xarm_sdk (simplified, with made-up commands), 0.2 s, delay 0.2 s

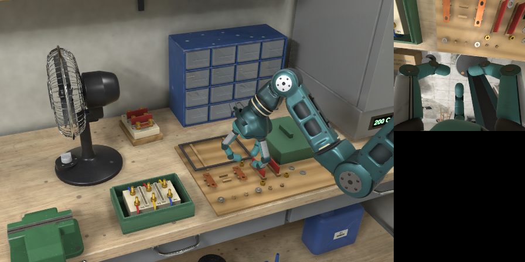R 480 2 162, 0 0 -100, -82 -58 0, 39, tips 0 -28 136, 24 14 136, -24 14 136. Base. Camera 38 838 833, 50 -68 -53, -80 -60 2
arm.set_servo_cartesian([479.8, 2.1, 161.6, 179.8, 0.0, -54.6])
arm.set_gripper_position(224)
arm.move_thumb(0.0, -27.9, 136.1)
arm.move_index(24.2, 14.0, 136.1)
arm.move_middle(-23.8, 13.8, 136.1)
base.move(0.0, 0.0, 0.0)

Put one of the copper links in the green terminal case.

arm.set_servo_cartesian([479.9, 0.7, 161.6, 179.8, -0.1, -55.1])
arm.set_gripper_position(226)
arm.move_thumb(0.0, -28.0, 136.1)
arm.move_index(24.7, 13.7, 136.2)
arm.move_middle(-24.1, 13.7, 136.2)
base.move(4.1, 0.2, 2.3)
